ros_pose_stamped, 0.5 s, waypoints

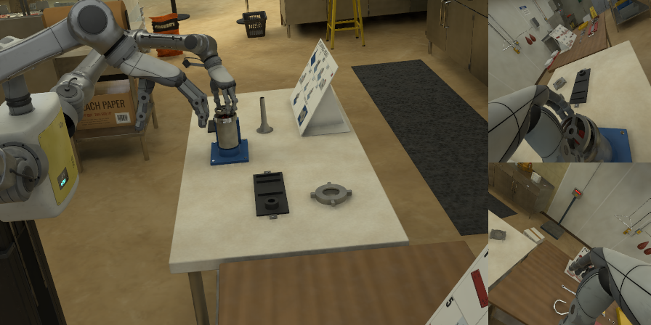R 523 -425 1390, 0 0 -100, 100 0 0, 104, tips 9 -10 133, 25 112 135, 7 113 135, -11 113 131. L 572 443 1072, 0 -3 -100, -58 81 -2, 63, tips 12 -10 134, 26 -89 136, 7 -90 135, -11 -46 60. Base. Camera 694 -1438 1794, -3 89 -45, 100 -1 -10
right_pose: {position: {x: 0.5232, y: -0.4253, z: 1.3899}, orientation: {x: -0.707, y: -0.707, z: 0.001, w: 0.001}}
right_gripper: {position: 0.1037}
right_thumb: {thumb_x: 0.0088, thumb_y: -0.0099, thumb_z: 0.1331}
right_index: {index_x: 0.0249, index_y: 0.1122, index_z: 0.1349}
right_middle: {middle_x: 0.0065, middle_y: 0.1127, middle_z: 0.1353}
right_ring: {ring_x: -0.0114, ring_y: 0.1131, ring_z: 0.1313}
left_pose: {position: {x: 0.5724, y: 0.4426, z: 1.0716}, orientation: {x: 0.306, y: -0.952, z: 0.012, w: 0.004}}
left_gripper: {position: 0.0629}
left_thumb: {thumb_x: 0.0120, thumb_y: -0.0102, thumb_z: 0.1341}
left_index: {index_x: 0.0262, index_y: -0.0889, index_z: 0.1357}
left_middle: {middle_x: 0.0071, middle_y: -0.0899, middle_z: 0.1353}
left_ring: {ring_x: -0.0108, ring_y: -0.0462, ring_z: 0.0598}
base: {forward: 0.0000, left: 0.0000, turn_left: 0.000}

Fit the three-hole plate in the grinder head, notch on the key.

right_pose: {position: {x: 0.5230, y: -0.4254, z: 1.3899}, orientation: {x: -0.707, y: -0.707, z: 0.000, w: 0.001}}
left_pose: {position: {x: 0.5733, y: 0.4424, z: 1.0631}, orientation: {x: 0.306, y: -0.952, z: 0.012, w: 0.004}}
left_gripper: {position: 0.0479}
left_thumb: {thumb_x: 0.0130, thumb_y: -0.0252, thumb_z: 0.1331}
left_index: {index_x: 0.0248, index_y: -0.0817, index_z: 0.1356}
left_middle: {middle_x: 0.0069, middle_y: -0.0820, middle_z: 0.1341}
left_ring: {ring_x: -0.0108, ring_y: -0.0460, ring_z: 0.0602}
base: {forward: 0.0000, left: -0.0001, turn_left: 0.000}
